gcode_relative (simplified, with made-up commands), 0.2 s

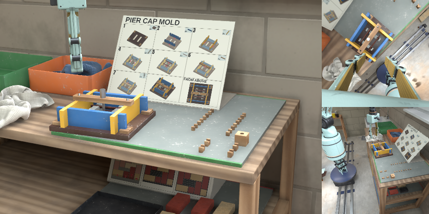R 339 -541 239, 0 0 -100, -100 2 0, 80. Base. Camera -1164 -519 603, 93 -17 -33, -19 -98 -2

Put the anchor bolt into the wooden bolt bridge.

M2
